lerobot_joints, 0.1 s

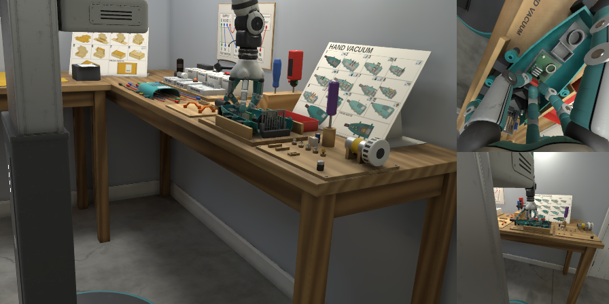R joints -1 46 114 -3 20 21, 511 6 918, -1 -2 -100, 96 -28 -1, 13, tips 0 -16 147, 112 -37 129, 9 14 147, -6 8 146, -111 -37 130. Torso joints 856. Base. Camera -221 -1229 1179, 46 84 -27, 88 -47 4
{"j1.pos": -1.3, "j2.pos": 46.4, "j3.pos": 114.3, "j4.pos": -3.4, "j5.pos": 20.1, "j6.pos": 20.7, "grip.pos": 8, "thumb_x.pos": 0.0, "thumb_y.pos": -16.3, "thumb_z.pos": 147.2, "index_x.pos": 112.0, "index_y.pos": -36.6, "index_z.pos": 129.2, "middle_x.pos": 9.4, "middle_y.pos": 13.6, "middle_z.pos": 147.2, "ring_x.pos": -5.8, "ring_y.pos": 8.3, "ring_z.pos": 146.3, "little_x.pos": -111.1, "little_y.pos": -36.5, "little_z.pos": 129.7, "t1.pos": 856.1, "forward.pos": 0.0, "left.pos": 0.0, "turn_left.pos": 0.0}

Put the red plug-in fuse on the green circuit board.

{"j1.pos": -1.1, "j2.pos": 46.7, "j3.pos": 114.2, "j4.pos": -2.4, "j5.pos": 19.9, "j6.pos": 19.3, "grip.pos": 0, "thumb_x.pos": 0.0, "thumb_y.pos": -10.3, "thumb_z.pos": 144.2, "index_x.pos": 111.9, "index_y.pos": -36.6, "index_z.pos": 129.3, "middle_x.pos": 5.9, "middle_y.pos": 5.1, "middle_z.pos": 142.6, "ring_x.pos": -5.7, "ring_y.pos": 8.2, "ring_z.pos": 146.3, "little_x.pos": -110.8, "little_y.pos": -35.8, "little_z.pos": 130.3, "t1.pos": 856.1, "forward.pos": 0.0, "left.pos": 0.0, "turn_left.pos": 0.0}
